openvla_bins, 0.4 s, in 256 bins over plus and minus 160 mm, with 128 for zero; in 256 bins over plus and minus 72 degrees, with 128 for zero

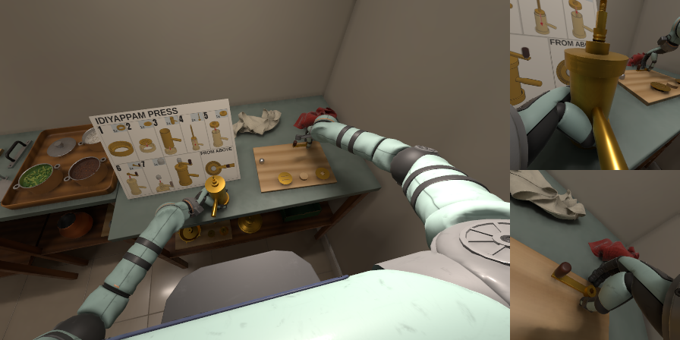R 229 -117 849, -1 56 83, 14 -82 56, 29, tips 13 19 104, 20 60 106, 5 60 105. L -113 103 710, 77 29 57, 10 82 -56, 51, tips 13 -9 104, 20 -70 105, 6 -75 105. Base. Head -13 54. Camera 662, 1 -56 -83

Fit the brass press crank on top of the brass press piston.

128 129 129 128 128 128 58 128 132 128 128 123 128 128 124 128 128 128 128 128 128 128 114 128 128 128 128 128 128 128 128 128 128 128 128 128 128
